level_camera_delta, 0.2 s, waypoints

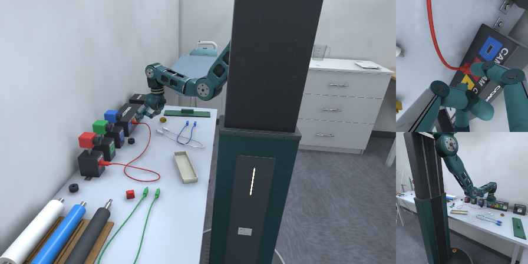R -242 531 1180, -54 84 9, -82 -55 18, 33, tips 0 30 107, 19 11 153, -19 11 152. Base. Camera 596, 2 45 89, 100 -4 0

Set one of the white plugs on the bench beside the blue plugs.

R536479498505504508501t500499500i500500499m500500500
